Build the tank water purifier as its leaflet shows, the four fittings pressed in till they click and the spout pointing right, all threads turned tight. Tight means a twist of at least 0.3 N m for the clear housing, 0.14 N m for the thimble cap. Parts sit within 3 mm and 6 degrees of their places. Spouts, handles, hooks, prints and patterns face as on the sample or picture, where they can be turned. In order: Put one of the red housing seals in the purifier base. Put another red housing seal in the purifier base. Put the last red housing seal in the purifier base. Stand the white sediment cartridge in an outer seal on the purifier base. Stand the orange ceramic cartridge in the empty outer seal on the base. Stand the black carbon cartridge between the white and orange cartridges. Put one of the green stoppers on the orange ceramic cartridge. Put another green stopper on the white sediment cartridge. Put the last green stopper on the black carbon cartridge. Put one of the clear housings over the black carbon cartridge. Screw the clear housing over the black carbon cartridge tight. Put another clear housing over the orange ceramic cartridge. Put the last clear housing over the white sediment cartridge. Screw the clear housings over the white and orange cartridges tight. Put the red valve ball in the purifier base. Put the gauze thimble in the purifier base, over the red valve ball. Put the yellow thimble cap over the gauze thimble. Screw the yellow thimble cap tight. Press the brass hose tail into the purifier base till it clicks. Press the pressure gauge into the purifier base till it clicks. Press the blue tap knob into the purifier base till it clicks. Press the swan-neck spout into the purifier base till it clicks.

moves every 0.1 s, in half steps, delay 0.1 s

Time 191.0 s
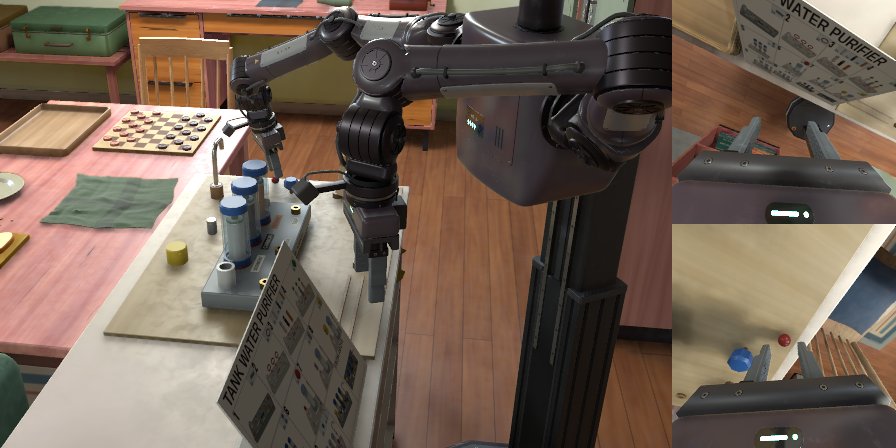C529 R463725714519598507462501592038e508622675 L516651474500600500478500598066e589570460

R504520498
R504508500
R504500498
hold
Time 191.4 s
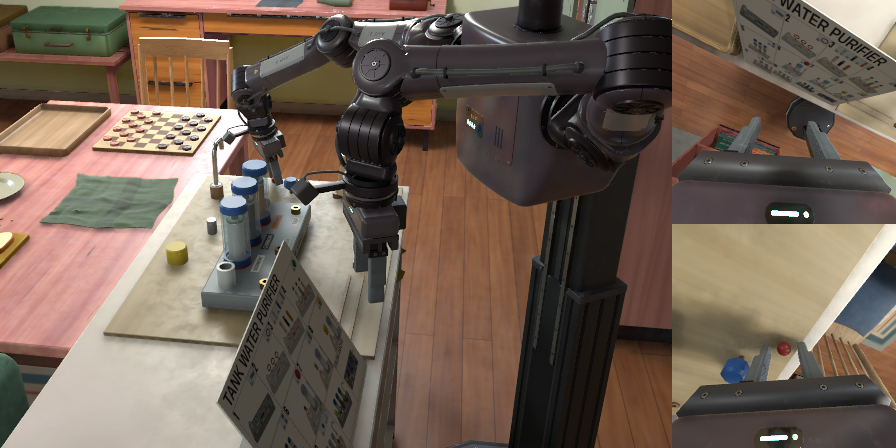C529 R463728714519598507462500592038e507625674 L516651474500600500478500598066e589570460

R504496498500500500497
R504498498500500500496
hold
hold
hold
